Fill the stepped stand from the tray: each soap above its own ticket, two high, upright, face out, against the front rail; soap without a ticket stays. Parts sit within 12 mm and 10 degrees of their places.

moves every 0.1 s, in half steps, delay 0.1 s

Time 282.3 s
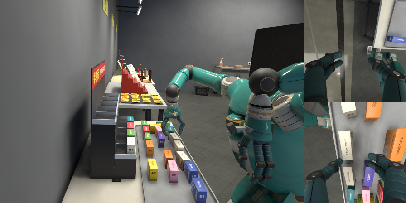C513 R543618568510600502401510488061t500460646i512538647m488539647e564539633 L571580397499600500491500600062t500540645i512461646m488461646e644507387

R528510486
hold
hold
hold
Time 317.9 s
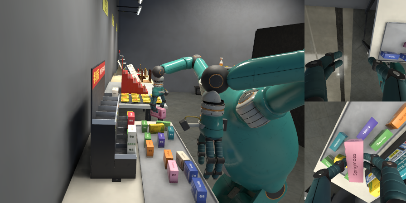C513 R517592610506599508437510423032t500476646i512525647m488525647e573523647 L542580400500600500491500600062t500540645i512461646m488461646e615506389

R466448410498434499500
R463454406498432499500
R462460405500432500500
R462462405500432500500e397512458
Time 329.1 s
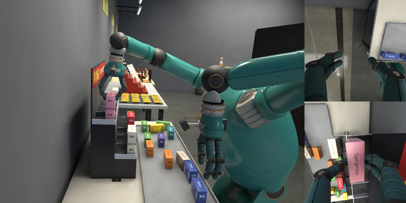C513 R461557507490600500401490491032t500476646i512525647m488525646e509516566 L542580400500600500491500600062t500540645i512461646m488461646e615506389

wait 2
Rt500503500i500498500m500498500
R500500500t500499500i500499500m500499500
R500498500t500498500i500502500m500502500
R500496500t500497500i500503500m500503500
R500480500t500497500i500504500m500504500
R503460499t500492500i500508500m500508500
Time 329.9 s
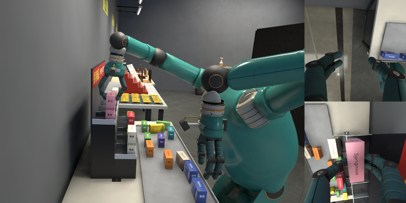C513 R461555507490600500401490491038t500473646i512528647m488528647e509515566 L542580400500600500491500600062t500540645i512461646m488461646e615506389

R505440498t500487500i500511500m500512500
R512436495m500509500
R534456485m500506500
R559488473e508482509
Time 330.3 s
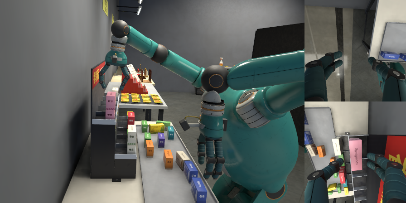C513 R465544505490600500401490491060t500461646i512538647m488538647e512510563 L542580400500600500491500600062t500540645i512461646m488461646e615506389

R575518469501500498500e503490515
R584536465500500496500e499498513
R585548463499502493500
R582554464499502493500
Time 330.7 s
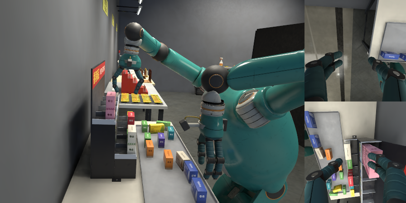C513 R482550497492600500401492491061t500460646i512538647m488538647e512509565 L542580400500600500491500600062t500540645i512461646m488461646e615506389

R580558465
R580562465501500494500
R577564465499500493500
R574566466499502493500
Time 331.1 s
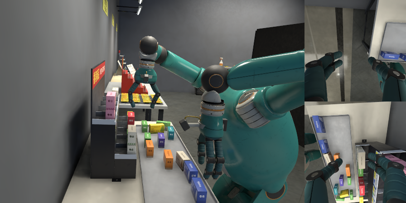C513 R500564490496600501400496491061t500460646i512538647m488539647e510513563 L542580400500600500491500600062t500540645i512461646m488461646e615506389

R573568468499502493500e496518475
R571568469499500493500
R571570469499500493500
R568572469499500493500
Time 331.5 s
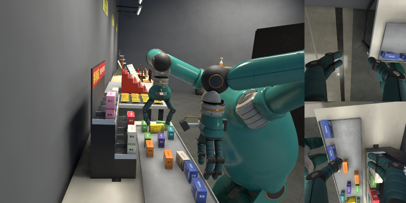C513 R515579482501600501400501492061t500460646i512538647m488539647e509518556 L542580400500600500491500600062t500540645i512461646m488461646e615507389

R568574469499502493500
R566574468500502496500
R566576468500500496500
R565574470498500495500
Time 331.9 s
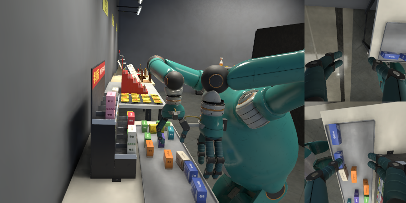C513 R530596475505600501400505493061t500460646i512538647m488539647e509527546 L542580400500600500491500600062t500540645i512461646m488461646e615507389

R567574471498502495500e511538449
R568572469500502496500e515534449
R566572468500500496500e518538448
R563568469498500495500
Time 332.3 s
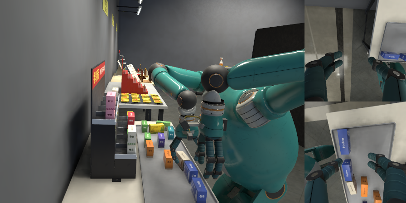C513 R545612468508600501401508494061t500460646i512538647m488539647e512535534 L542580400500600500491500600062t500540645i512461646m488461646e615506389

R556554474
R544538479499500497500
R525520489
hold
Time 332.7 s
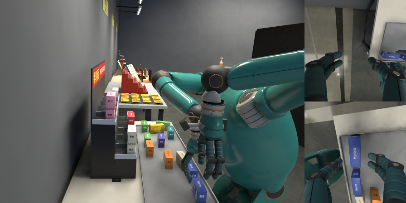C513 R554621464511599501401511494061t500460646i512538647m488539647e516541527 L542580400500600500491500600062t500540645i512461646m488461646e615506389

hold
hold
R501516498500502500500t500505500i500495500m500495500
R502532497
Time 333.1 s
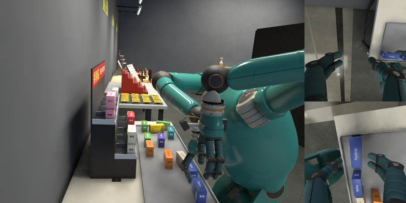C513 R554622464511599501401511494060t500461646i512538647m488538647e516542527 L542580400500600500491500600062t500540645i512461646m488461646e615506389

R502542497i500495500m500495500
R501544498t500506500i500495500m500495500
R500538500t500505500i500495500m500495500
R500528500t500506500i500495500m500495500
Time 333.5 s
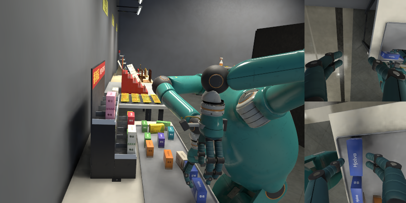C513 R555631463511599501401511495047t500467646i512532647m488532647e517548525 L542580400500600500491500600062t500540645i512461646m488461646e615506389

R500520500t500506500i500494500m500495500
R500512500t500506500i500494500m500495500
Rt500506500i500494500m500495500
Rt500506500i500494500m500495500
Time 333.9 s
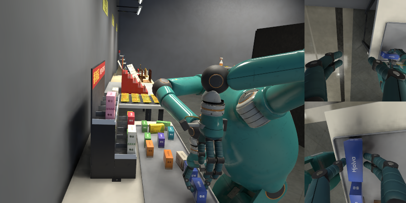C513 R555634463511599501401511495035t500474646i512526647m488526647e517550525 L542580400500600500491500600062t500540645i512461646m488461646e615506389

Rt500501500i500498500m500495500
Rt500503499i500498499m500499500
R500496500t500506498i500495499m500497499
R500476500t500511497i500493498m500495499e498478499
R498450503500496500500t500511497i500492498m500493498
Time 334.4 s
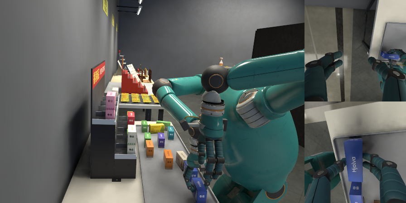C513 R555633463511599501401511495033t500475646i512525647m488525647e517548525 L542580400500600500491500600062t500540645i512461646m488461646e615506389

R484426516500478500500i500491498
R469410531500460500500m500492498
R455416548500446500500
R443430560500436500500e472458567
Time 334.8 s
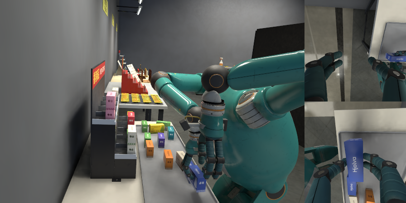C513 R550616468510599502404510474032t500476646i512524647m488525647e512538533 L542580400500600500491500600062t500540645i512461646m488461646e615507389

R435442567500432500500
R433448570500428500500
R432454572502426501500
R435456571502424501500
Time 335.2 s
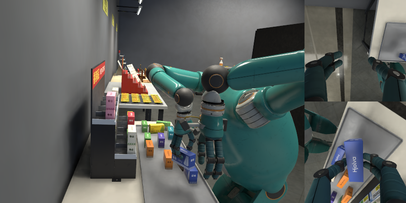C513 R536604483507599507430510429032t500476646i512524647m488525647e507532550 L542580400500600500491500600062t500540645i512461646m488461646e615507389

R436456572500424500500e489480576
R437454570500422500500e493480577
R438450569502422501500e498478577
R441450568502420501500
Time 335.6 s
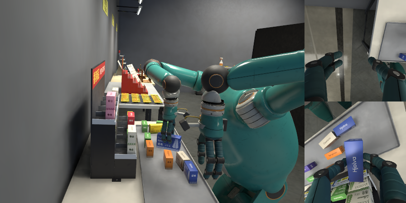C513 R522594499502600510480510403031t500476646i512524647m488525647e505528568 L542580400500600500491500600062t500540645i512461646m488461646e615506389

R444446567500420500500
R446444568500420500500
R447440569501422503500
R450438568501422503500
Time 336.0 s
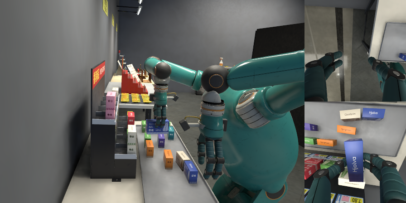C513 R510582514496600509538510408031t500476646i512524647m488525647e507526585 L542580400500600500491500600062t500540645i512461646m488461646e615506389

R445438565502422501500e522482570
R437442563502424501500
R426448557502426501500
R415456549502426501500
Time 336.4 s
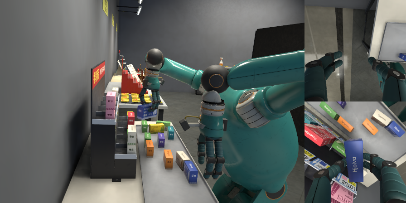C513 R497569529491599505581510443031t500476646i512524647m488525647e512524600 L542580400500600500491500600062t500540645i512461646m488461646e615506389

R403466537502428501500
R395478528502432501500
R392490517500440500500e491506483
R395500507500450500500
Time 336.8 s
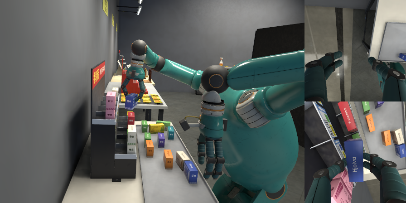C513 R476562537490600501599510491031t500476646i512524647m488525647e511526600 L542580400500600500491500600062t500540645i512461646m488461646e615507389

R412504501501470503500
R436506496501488503500
R464504494
R489502496
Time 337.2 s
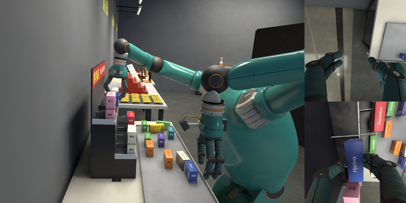C513 R459563537490600499599510509031t500476646i512524647m488525647e508528594 L542580400500600500491500600062t500540645i512461646m488461646e615507389

hold
hold
R498514499
R497528498501502498500t500508498i500493498m500494498
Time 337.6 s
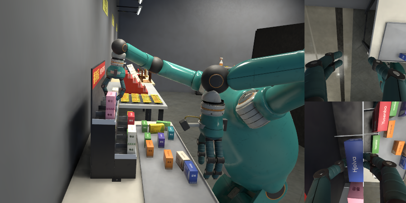C513 R458564537489599499599511509031t500476646i512524647m488525647e508528594 L542580400500600500491500600062t500540645i512461646m488461646e615507389

R498536499t500507498
R502532501t500506498i500494498
R503524502m500495498
R502514501m500495499
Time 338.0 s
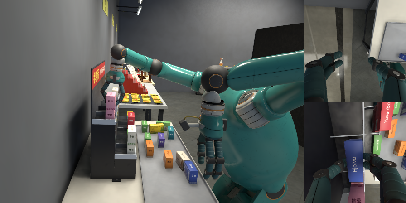C513 R458571537490600500599510508032t500475646i512524647m488525647e508532595 L542580400500600500491500600062t500540645i512461646m488461646e615507389

Rm500496499
hold
Rt500506499i500495499
hold
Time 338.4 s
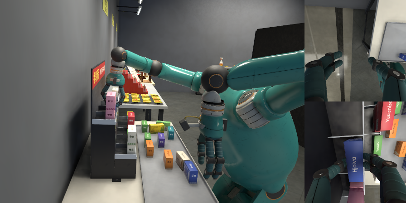C513 R458572537490600500599510508032t500475646i512524647m488525646e508532595 L542580400500600500491500600062t500540645i512461646m488461646e615507389

Rt500504499i500496499m500497499
Rt500502500i500499500m500499500
R501498498t500499500i500501500m500501500
Rt500498500i500502500m500502500
R500494500t500497500i500503500m500504500
R500480500t500496500i500504500m500505500
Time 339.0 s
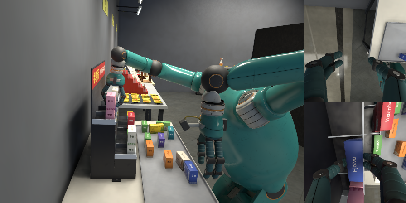C513 R458572537490600500599510508036t500473646i512526647m488526647e508532595 L542580400500600500491500600062t500540645i512461646m488461646e615507389

R502460501t500488499i500511500m500512500
R503440502t500488499i500512499e504466489
R510430503e507454488
R527448509501500498500e515456511
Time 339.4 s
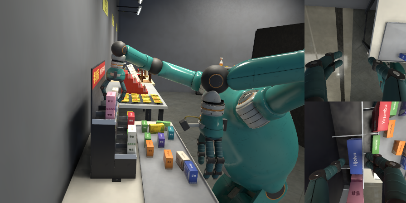C513 R459562537490600499599510508057t500463646i512536647m488537647e509525593 L542580400500600500491500600062t500540645i512461646m488461646e615506389

R547480519i500502500e520474534
R565514527500500496500e521496556
R579538531501500494500
R582556530500500491500
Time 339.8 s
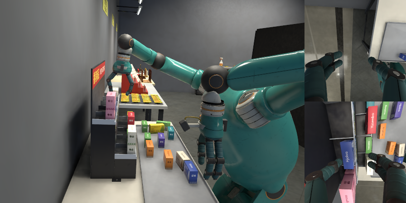C513 R470560542492600500599508508062t500460645i512539646m488539647e514523604 L542580400500600500491500600062t500540645i512461646m488461646e615506389

R577564527500500491500
R571568524500500491500
R570572523500500491500
R568576522500500491500e522522542
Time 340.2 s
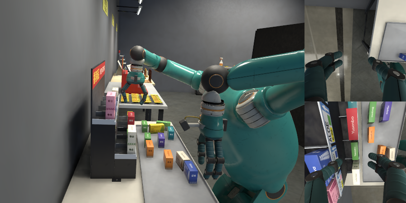C513 R487574547498600500600502508062t500460645i512539647m488539647e518530615 L542580400500600500491500600062t500540645i512461646m488461646e615506389

R563576522500500491500
R562578521500498491500
R557582521500498491500
R552586522499500493500
